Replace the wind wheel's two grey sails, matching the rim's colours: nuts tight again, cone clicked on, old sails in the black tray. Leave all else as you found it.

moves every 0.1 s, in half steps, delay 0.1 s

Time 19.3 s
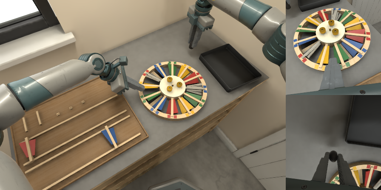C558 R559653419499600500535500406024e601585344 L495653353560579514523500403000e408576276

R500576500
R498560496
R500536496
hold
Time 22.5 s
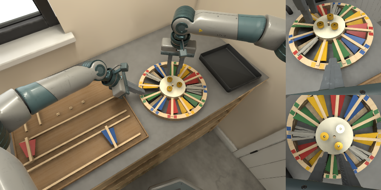C558 R528651372500600501404500529033e609582343 L495661353560579514522500403000e408581277

R483498470498540501500
R491500484498520501500
R498500494
hold
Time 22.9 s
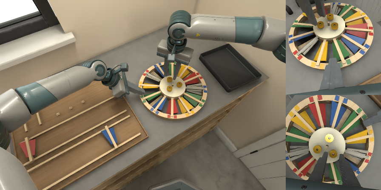C558 R526651368500600500411500545033e608582343 L495661353560579514522500403000e408581277

R502498499
hold
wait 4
R501512497
R501526497
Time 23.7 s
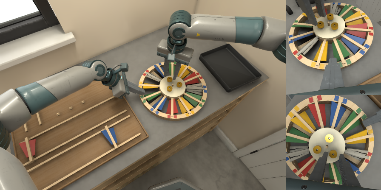C558 R526652368500600500411500546033e608582343 L495661353560579514522500403000e408581277

R501534497
R500530500
R500520500
R501510497500500500467
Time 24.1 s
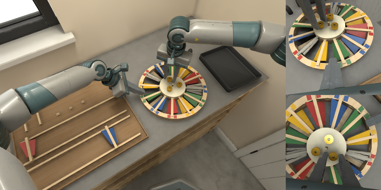C558 R526657368500600500411500546033e608585344 L495661353560579514522500403000e408581277

hold
hold
hold
R500500500500492500500
R500500500500452500500
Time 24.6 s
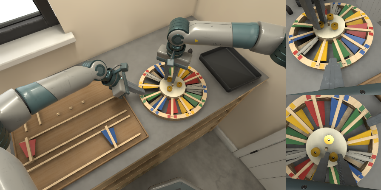C558 R526658368500600500411500545025e608585344 L495661353560579514522500403000e408581277

R500500500500406500500
R500500500500374500500
R500500500502362499500
R500500500502360499500
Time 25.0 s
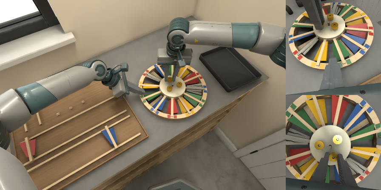C558 R526658368500600500402500481025e608586344 L495661353560579514522500403000e408581277

R500500500500360500500
R502500499500360500500e494496501
R502500499500360500500 Le503502503
R500500500500360500500
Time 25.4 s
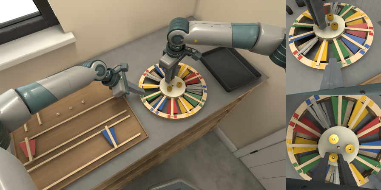C558 R526657368500600500441500419025e607586344 L495661353560579514522500403000e408581277

R500500500500360500500
R500498500500360500500
R500498500500360500500
R500498500500360500500
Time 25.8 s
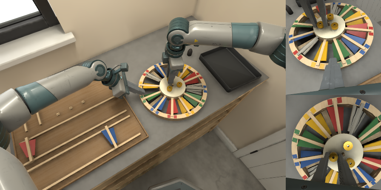C558 R526657368500600500532500405025e607586344 L495661353560579514523500403000e408581277

R500500500500360500500
R500500500500358500500
R500500500500358500500
R500498500500360500500
